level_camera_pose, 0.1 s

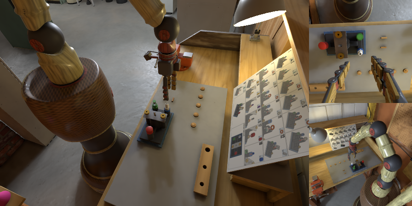R 21 527 541, 1 100 0, 34 0 94, 60. Base. Camera 1522, -6 74 67, 100 8 0
R505632385501600500534500594060 B500500500

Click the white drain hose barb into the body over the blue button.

R508626384500600500534500594060
